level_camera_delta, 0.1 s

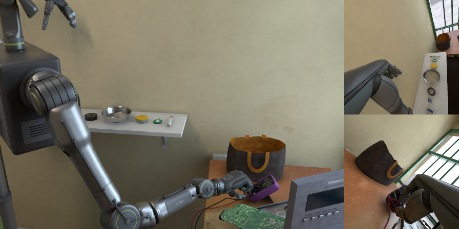R 296 835 1210, 61 76 20, 59 -61 52, 7, tips 18 39 148, 18 74 150, 8 52 88, -12 48 78, -25 47 71. L -511 228 1634, 0 100 0, -80 0 -60, 114, tips 18 13 147, 25 -124 148, 5 -124 149, -15 -125 145, -33 -123 122. Camera 889, 0 38 93, 100 0 0

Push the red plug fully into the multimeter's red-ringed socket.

R500507499499500501499t500500500i500498499m500500500r500500500l500500500 L501500500
